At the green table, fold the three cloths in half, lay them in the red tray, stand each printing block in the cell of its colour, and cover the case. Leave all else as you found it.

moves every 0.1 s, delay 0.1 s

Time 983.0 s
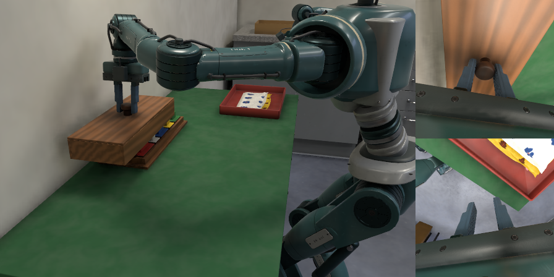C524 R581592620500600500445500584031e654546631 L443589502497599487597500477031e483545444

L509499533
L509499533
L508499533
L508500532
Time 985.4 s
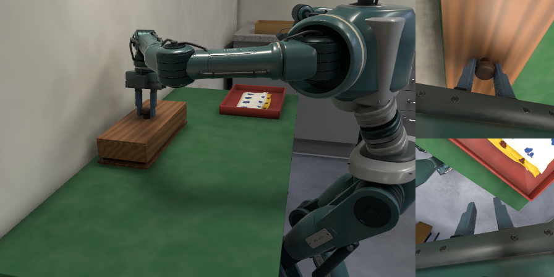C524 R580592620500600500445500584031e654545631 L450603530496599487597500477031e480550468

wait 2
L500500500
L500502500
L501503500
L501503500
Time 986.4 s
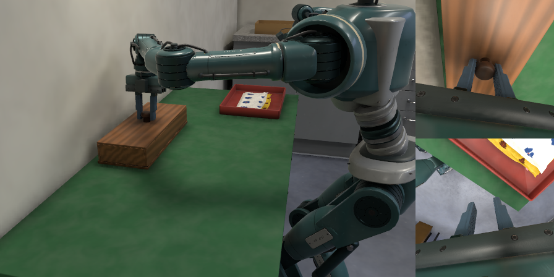C524 R580592620500600500445500584031e654545631 L450605530496599487597500477031e480551468

L500503500
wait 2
L500502500
hold
L501501500
L501500500500500500506
hold
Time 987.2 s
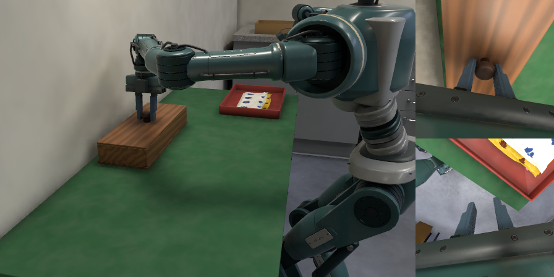C524 R581592620500600500445500584031e654545631 L450606530496599487597500477031e480551468

L500500500500500500514
L500499500500500500512
L500497500500500500514
L500488500
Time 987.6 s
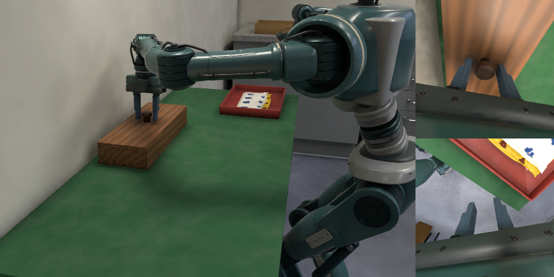C524 R581592620500600500445500584031e654545631 L450605530496599487597500477043e480551468

L501478499500500500512
L506471495
L513470490501499499506
Re500501500 L524476482e501489474
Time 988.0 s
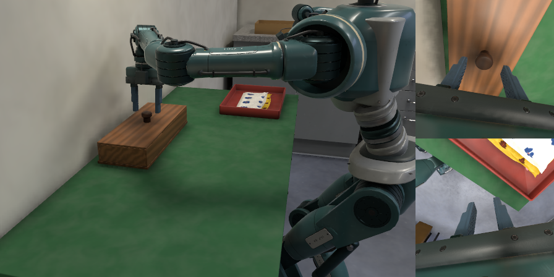C524 R581592620500600500445500584031e654545631 L451598530496599487597501477061e480548467

L532483475501500500505
L535489473501500500500
L533492474502498499505
L533494474502498498500
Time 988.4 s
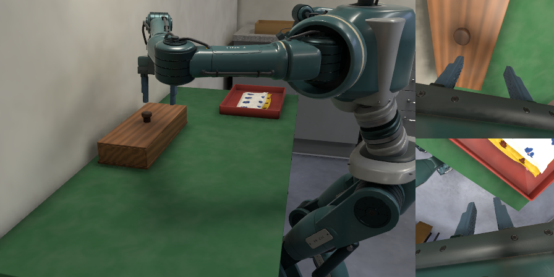C524 R581592620500600500445500584031e654545631 L463589521496599489597501477072e481545454

L534494472502498498506
L536494470502498499500
L538495468503498499506
L538495467503498499500
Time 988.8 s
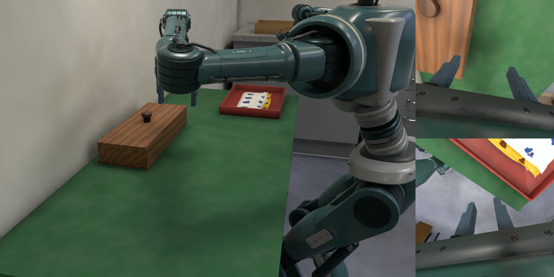C524 R581592620500600500445500584031e654545631 L477587509497600493598501480083e484546440

L538496467502498498505
L536497468502498498500
L533498470502498498504
L529499474502498499500
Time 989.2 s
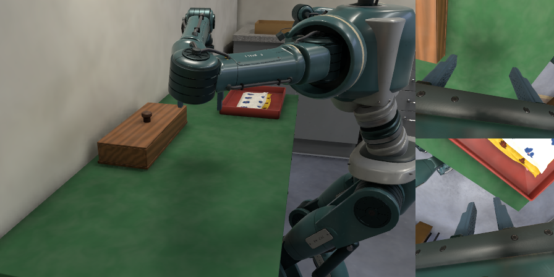C524 R581592620500600500445500584031e654545631 L493585496498600497599501483094e492546424

L525500477502498499500
L521500480
L516499484
L509499491500500499500
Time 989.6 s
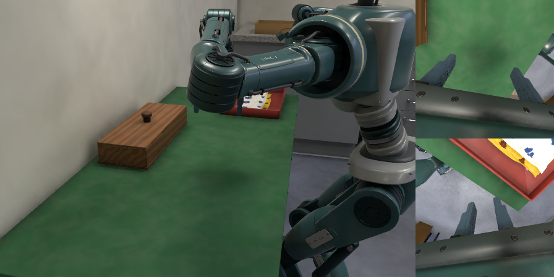C524 R581592620500600500445500584031e654545631 L504585486499600500599501485098e501545413

L503500497500500499505
hold
hold
hold
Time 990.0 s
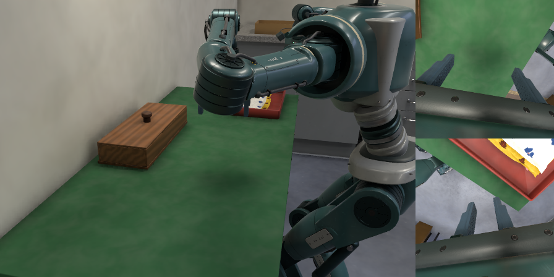C524 R581592620500600500445500584031e654545631 L506584484500600500599500485103e504545410

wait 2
L500500500500500500503
hold
L500500500500500500496
hold
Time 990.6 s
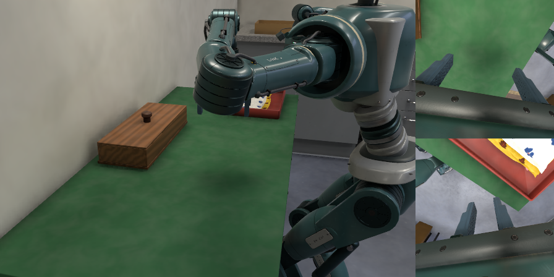C524 R581592620500600500445500584031e654545631 L506584484500600500599500485106e504545410

hold
hold
hold
hold
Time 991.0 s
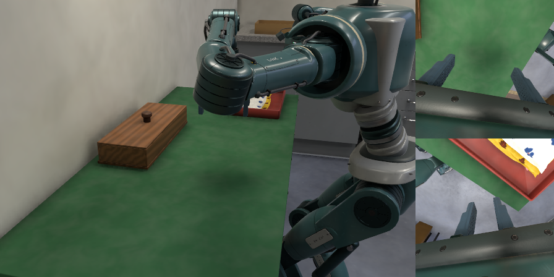C524 R581592620500600500445500584031e654545631 L506584484500600500599500485100e504545410

hold
hold
hold
hold
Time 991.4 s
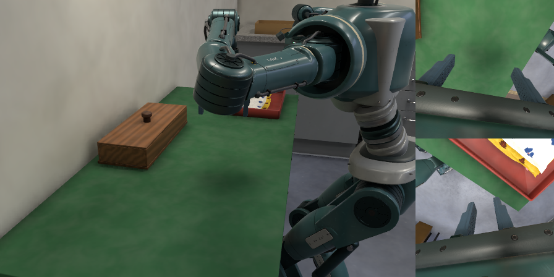C524 R581592620500600500445500584031e654545631 L506584484500600500599500485100e504545410

done
